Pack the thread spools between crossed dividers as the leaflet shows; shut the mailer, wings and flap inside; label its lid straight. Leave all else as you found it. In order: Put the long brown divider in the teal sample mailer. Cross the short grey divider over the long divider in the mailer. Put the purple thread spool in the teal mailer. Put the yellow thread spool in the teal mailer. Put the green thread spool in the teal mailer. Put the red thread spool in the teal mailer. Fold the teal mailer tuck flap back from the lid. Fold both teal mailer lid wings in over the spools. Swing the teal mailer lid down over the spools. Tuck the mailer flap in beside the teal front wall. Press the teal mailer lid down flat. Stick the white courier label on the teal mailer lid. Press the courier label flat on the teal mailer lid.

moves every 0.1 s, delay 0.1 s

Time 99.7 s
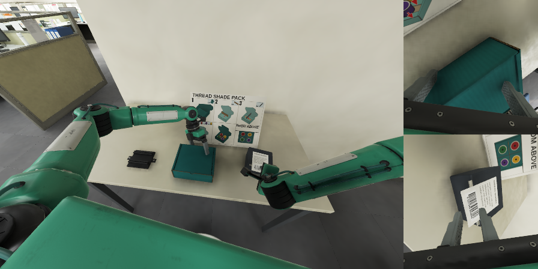C546 R569638323522570568522429567028e633546288 L500648358524589460564455438110e407577337 E514546

hold
R502506506501500500500e505512497 L500499500
R504512512e510522493 L500494501
R505512511501500500500e509520493 L500489502
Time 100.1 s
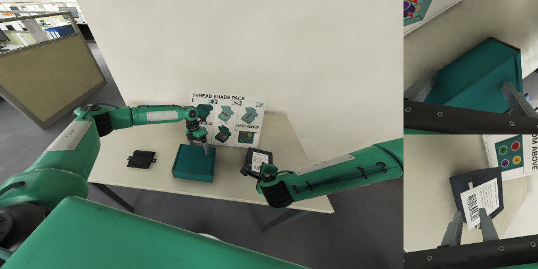C546 R570641325522570568522428566028e635551287 L500647358523589461565456438110e407576337 E514546

R503507507e506513495 L499485502
R501501504e507509494 L495481503
R501495503e507505493 L492480505
R501490503e510506492 L491479507
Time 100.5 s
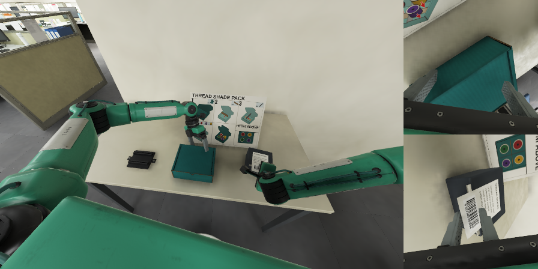C546 R571642328522569569522428566028e637555284 L498640360523590462565457438110e405572337 E514546

R501487503501500500472e510507489 L491479508
R501490502e506505493 L492480508
R500495501e502502498 L493481507
R499499500 L494485505
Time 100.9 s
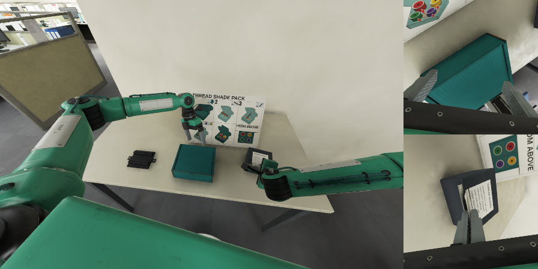C546 R571639329522569569522428566000e640557281 L494631363523590462565457438110e403568336 E514546

L495489503
hold
L499498500
hold
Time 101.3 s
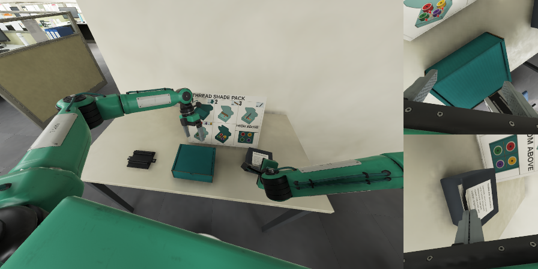C546 R571639329522569569522428566000e640557281 L493629364523590462565457438110e402567336 E514546

hold
R500489501 L500500499499500500460
R500478502 L500501499499500500460
R501471504 L500500498500500500460
R501466504500500500500e504476493 L500499498500500500460
